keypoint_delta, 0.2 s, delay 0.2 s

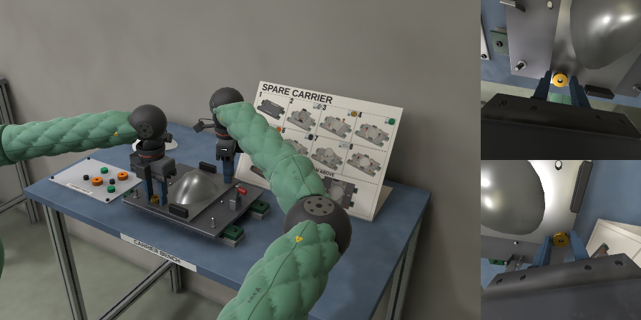R -37 656 1123, 0 100 0, 15 0 99, 36. L -221 657 1011, 0 100 0, 84 0 -54, 35. Base. Camera 726, 0 48 88, 100 1 0

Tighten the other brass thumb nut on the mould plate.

R500502501547500515453501485 L499501501506500548496500451 B500500500
